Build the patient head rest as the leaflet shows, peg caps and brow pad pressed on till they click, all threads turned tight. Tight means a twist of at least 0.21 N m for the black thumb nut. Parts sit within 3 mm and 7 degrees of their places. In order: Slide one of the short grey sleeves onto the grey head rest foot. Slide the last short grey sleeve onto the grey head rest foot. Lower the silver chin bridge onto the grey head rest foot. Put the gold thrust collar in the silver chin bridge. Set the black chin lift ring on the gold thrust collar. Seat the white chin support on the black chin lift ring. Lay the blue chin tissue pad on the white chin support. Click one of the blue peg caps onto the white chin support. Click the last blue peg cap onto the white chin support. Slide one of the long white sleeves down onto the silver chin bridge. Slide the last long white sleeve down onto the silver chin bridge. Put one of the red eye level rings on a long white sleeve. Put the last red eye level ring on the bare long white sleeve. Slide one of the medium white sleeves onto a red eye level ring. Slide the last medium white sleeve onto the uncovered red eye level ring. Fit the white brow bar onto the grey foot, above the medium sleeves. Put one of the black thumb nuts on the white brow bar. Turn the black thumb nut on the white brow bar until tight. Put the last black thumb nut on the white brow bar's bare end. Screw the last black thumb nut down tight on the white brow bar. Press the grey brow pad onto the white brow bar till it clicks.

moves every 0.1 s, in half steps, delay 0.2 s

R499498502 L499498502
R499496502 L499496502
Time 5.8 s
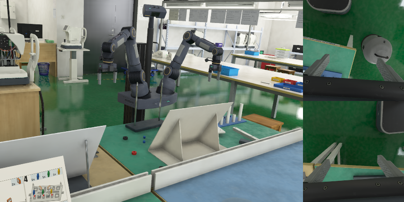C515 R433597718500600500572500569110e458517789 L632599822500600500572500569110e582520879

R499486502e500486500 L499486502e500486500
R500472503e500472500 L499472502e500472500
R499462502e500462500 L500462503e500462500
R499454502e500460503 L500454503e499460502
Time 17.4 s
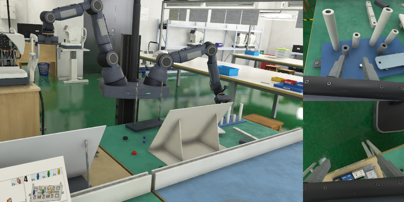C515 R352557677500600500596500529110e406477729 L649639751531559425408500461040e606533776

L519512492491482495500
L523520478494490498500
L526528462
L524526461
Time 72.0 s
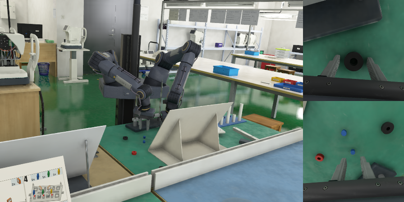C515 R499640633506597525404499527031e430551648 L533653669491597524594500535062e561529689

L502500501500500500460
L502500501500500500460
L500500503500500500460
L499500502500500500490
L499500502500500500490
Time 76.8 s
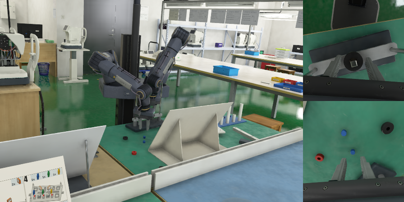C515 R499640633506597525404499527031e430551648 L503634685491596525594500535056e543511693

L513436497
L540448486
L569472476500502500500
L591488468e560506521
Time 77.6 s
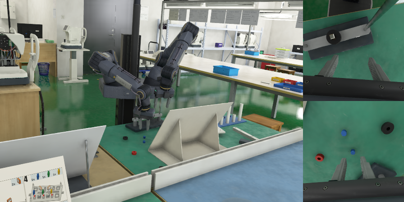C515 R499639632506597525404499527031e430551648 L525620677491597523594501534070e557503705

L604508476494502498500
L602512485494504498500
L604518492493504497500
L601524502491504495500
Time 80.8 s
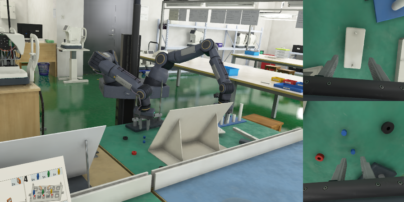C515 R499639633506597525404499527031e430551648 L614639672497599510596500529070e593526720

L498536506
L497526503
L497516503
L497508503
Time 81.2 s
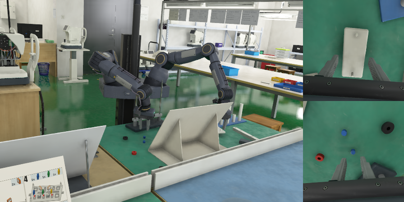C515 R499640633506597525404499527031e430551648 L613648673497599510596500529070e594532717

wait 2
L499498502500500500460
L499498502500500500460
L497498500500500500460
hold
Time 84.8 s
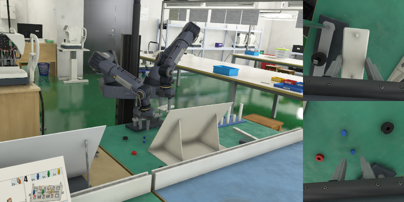C515 R499640633506597525404499527031e430551648 L525620674507599508578499438051e560502707

L436486502500520503500
L458490502500514500500
L477494502500508500500
L487496503
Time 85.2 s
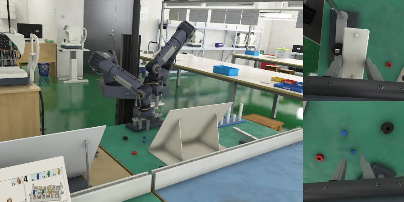C515 R499640633506597525404499527031e430551648 L509616675507600507567500425051e550502703

hold
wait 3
L502498501
L503500503
hold
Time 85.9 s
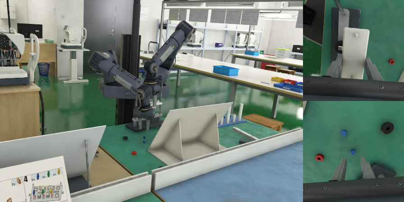C515 R499640633506597525404499527031e430551648 L507616675507600507565500424051e548502702

L502498504
hold
hold
L490504512
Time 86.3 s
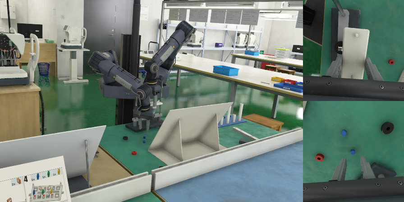C515 R499640633506597525404499527031e430551648 L507616675507600507565500424051e549502702

L479510526
L471516536500500497500e479506488
L471518536e476508485
L481520523
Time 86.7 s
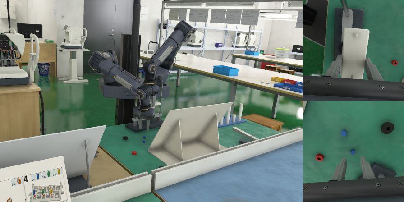C515 R499640633506597525404499527031e430551648 L504618678508599507565500424051e547502702

L491520511
L496518505
L500514503
hold
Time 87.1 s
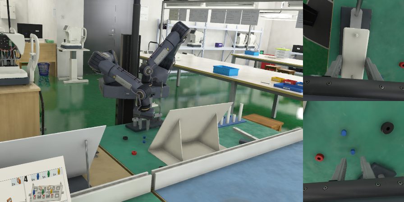C515 R499640633506597525404499527031e430551648 L501622683509599507565500424051e542504699

hold
hold
L502502501
L502506501
L499510502
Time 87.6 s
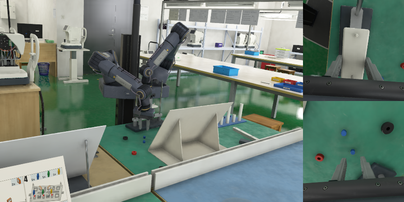C515 R499640633506597525404499527031e430551648 L501624683508599507565500424051e542505698

L499512502
L500510503
L502506501500498500513
hold
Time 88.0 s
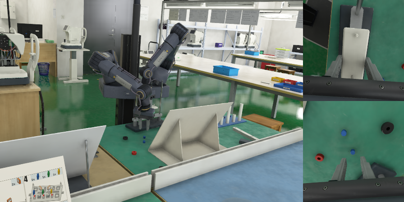C515 R499640633506597525404499527031e430551648 L501626683509599507565500424051e541506696

L499500502
hold
hold
hold
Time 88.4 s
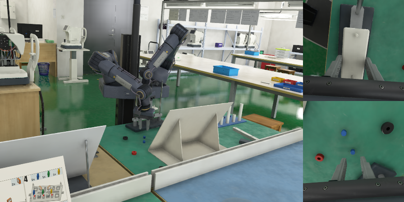C515 R498640633506597525404499527031e430551648 L501627682508599507566500425059e540507696

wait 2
L500484503
L502466501500502500494
L504446501
L514434499
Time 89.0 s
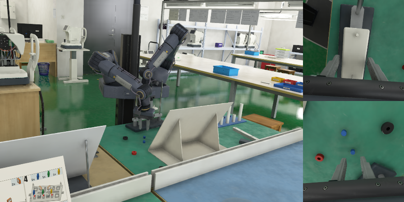C515 R498640632506597525404499527031e430551648 L501626683509599507565500424064e541506696

L538450492
L561474485
L584490486501502498500
L599498493501504498500
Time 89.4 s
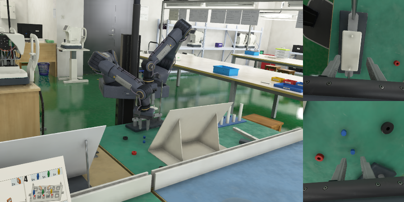C515 R498639633506597525404500527031e430551648 L505614681509599507565500424058e547499704

L601504505501504498500
L604508515e557500538
L602512526500502497500e552500540
L599516534501504498500
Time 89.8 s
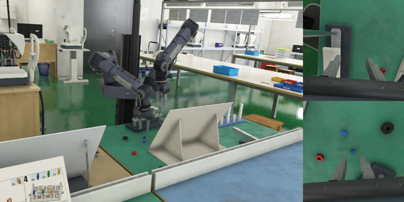C515 R499640633506597525404499527031e430551648 L525614679509599508563500422058e559498711

L594518543501504498500
L589520549
L584522555500502497500
L584524558
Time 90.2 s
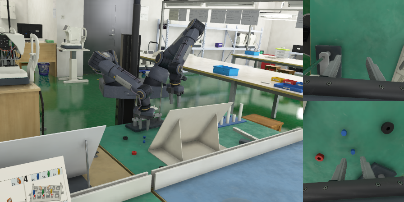C515 R499639633506597525404499527031e430551648 L547617686510599508561500421058e569497721

L583524560501502498500
L583522560501502498500
L583522560
L583522560
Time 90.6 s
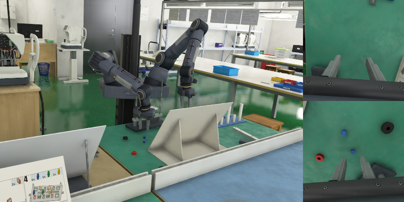C515 R499639633506597525404499527031e430551648 L566622698511599508560500420058e576497730

L584522558501502498500
L585522557
L585522554500502497500
L585522554e532520536
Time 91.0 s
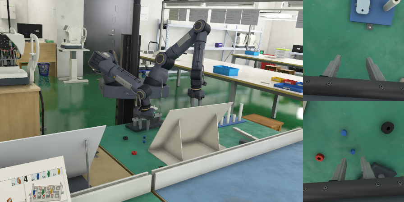C515 R499639633506597525404499527031e430551648 L584628711512599509559500419058e582498738

L586520552
L586520552501500498500
L574516545501502498500
L563514536
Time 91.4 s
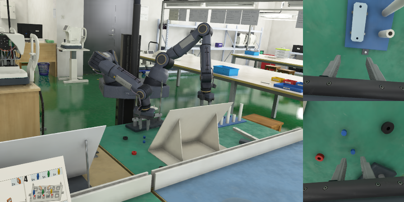C515 R499639633506597525404499527031e430551648 L604633722512599509558500419058e588502746

L542508524
L527504517
L511500509
hold
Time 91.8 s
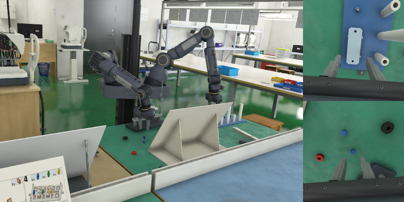C515 R499639633506597525404499527031e430551648 L618636730513599509558500418058e593507752

hold
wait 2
L497498500
L496498499
hold
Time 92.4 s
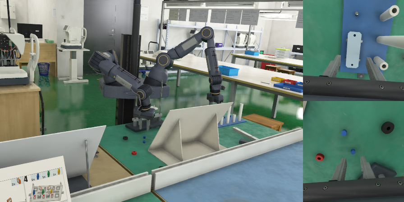C515 R499640633506597525404499527031e430551648 L619637731513599509558500418058e594507753

hold
hold
L499508502
L500522503
L503538505
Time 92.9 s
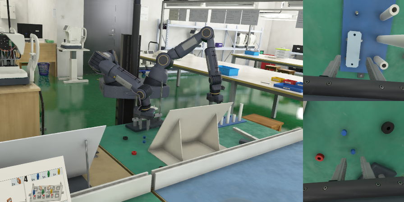C515 R499639633506597525404499527031e430551648 L619637731513599509558500418058e594507753

L505546507
L503542505
L502530504
L500518503
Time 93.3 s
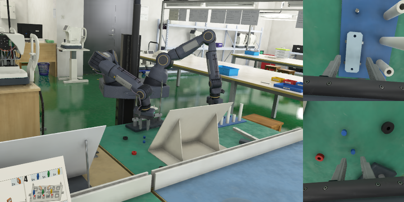C515 R499639633506597525404499527031e430551648 L620645732513599509558500418058e597513749

L499510502
L500504503
hold
L499498502
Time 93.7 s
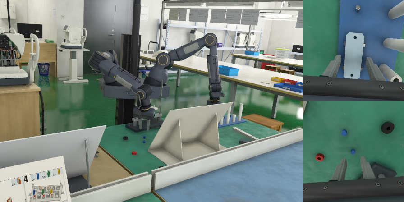C515 R499639633506597525404499527031e430551648 L620650732513599509558500418058e599517747

L497498500500500500460
L497498500500500500460
L497498500500500500460
L499498502500500500460
L499498502500500500460
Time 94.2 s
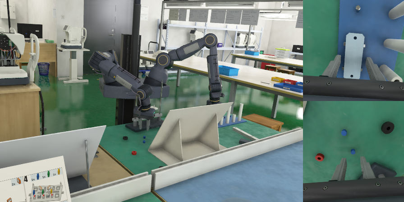C515 R499639633506597525404499527031e430551648 L621650732513599509558500418054e599517747

hold
hold
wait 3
L497484500
L496466499
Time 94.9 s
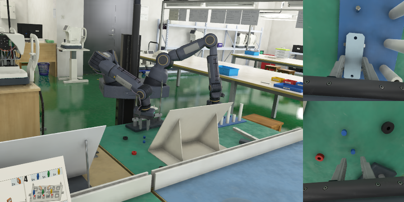C515 R499639633506597525404499527031e430551648 L621650732513599509558500418039e599518747

L485446490
L468434479
L446446461
L426464448e470470470
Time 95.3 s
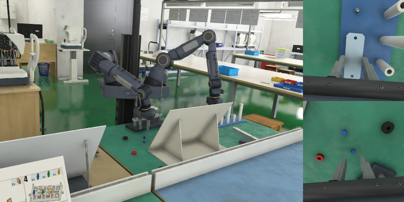C515 R499639633506597525404499527031e430551648 L619642731513599509558500418039e596512749

L419476442500498500500e473480463
L416478439
L416478439
L414478441500498500500
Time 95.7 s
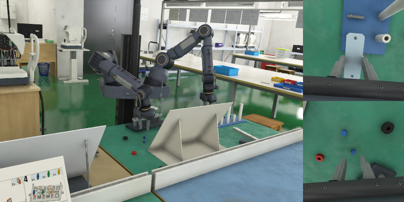C515 R499640633506597525404499527031e430551648 L603634719513599509558500419039e589504744

L416478442
L414478441499498502500
L413478442499498502500
L415480443500496500500
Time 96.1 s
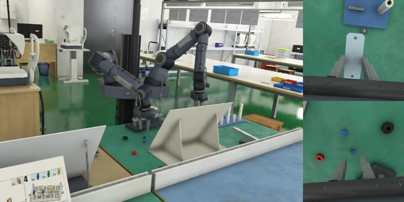C515 R499640633506597525404499527031e430551648 L585629706513599509559500420039e583501735

L413480445500496500500
L414478448499496502500
L408478451499496502500e473502460
L406480460500496500500e470504458
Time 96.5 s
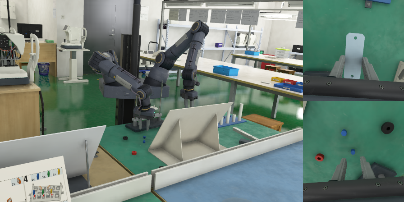C515 R499640633506597525404499527031e430551648 L566625693513599510562500421039e576500726

L403480465500496500500e463502457
L403480470e460502460
L401480473
L401480476499498502500
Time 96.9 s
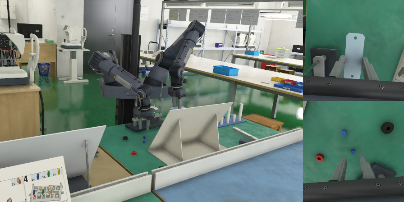C515 R499640633506597525404499527031e430551648 L545620684512599510564500423039e568500717

L400480478
L403480480
L412484485500500500500
L428486488
